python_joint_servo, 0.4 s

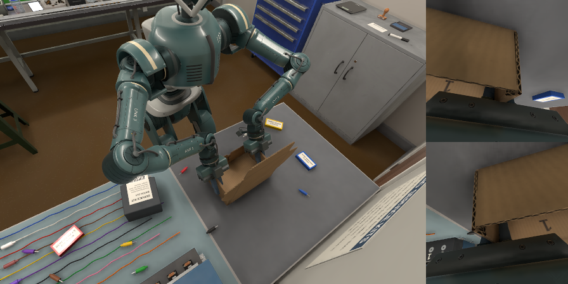R joints 87 45 -125 129 28 -75 116, 408 -200 30, 55 -12 -82, 22 98 0, 9. L joints 77 23 -108 110 35 -70 91, 454 21 25, 54 -12 -83, 22 98 0, 9. Torso joints 391. Base. Camera 588 -535 813, -35 49 -79, 74 67 9
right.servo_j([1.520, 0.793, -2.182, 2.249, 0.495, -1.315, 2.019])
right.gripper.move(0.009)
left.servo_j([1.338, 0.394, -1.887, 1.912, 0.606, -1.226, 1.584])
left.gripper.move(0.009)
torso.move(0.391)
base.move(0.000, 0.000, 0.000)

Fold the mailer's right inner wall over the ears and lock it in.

right.servo_j([1.486, 0.770, -2.188, 2.213, 0.481, -1.308, 2.035])
right.gripper.move(0.007)
left.servo_j([1.336, 0.396, -1.891, 1.917, 0.581, -1.222, 1.588])
left.gripper.move(0.007)
torso.move(0.390)
